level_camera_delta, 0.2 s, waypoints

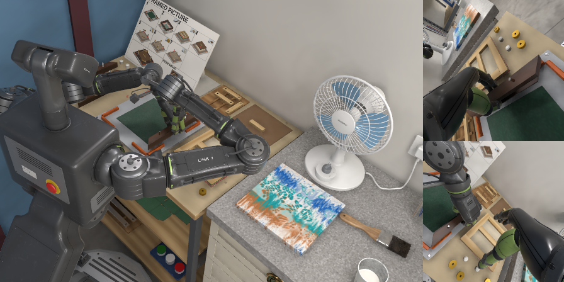R -9 990 1108, 0 100 0, 52 0 85, 96, tips 15 -12 123, 21 106 124, 4 106 125, -13 107 122, -28 104 102. L -49 1132 1211, 5 98 19, -73 -9 67, 21, tips 15 -28 124, 24 -64 126, 6 -65 125, -10 -42 56, -22 -42 51. Base. Camera 1191, 6 70 71, 100 -8 0

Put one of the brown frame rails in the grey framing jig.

R500500500 L498506501500500499485t502480494i498512496m500509497r500500501l500500500 B500500500
